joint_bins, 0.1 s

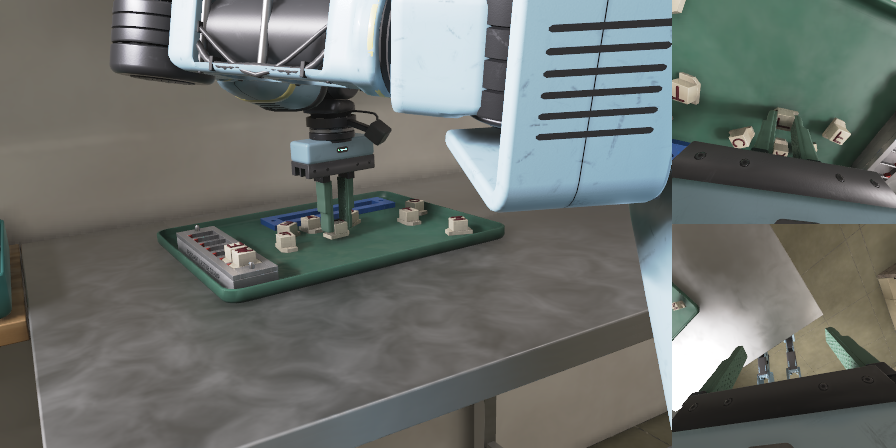R joints 153 38 -93 110 -58 97 -106, 406 -148 268, 0 0 -100, 0 -100 0, 110. L joints 131 61 -111 100 94 -79 68, 508 366 29, 0 0 -100, -50 87 0, 21. Torso joints 390. Base. Camera -366 417 263, 96 -5 -26, -7 -100 -5

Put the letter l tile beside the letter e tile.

128 128 128 128 128 128 128 255 132 128 132 128 131 121 115 0 128 128 128 128
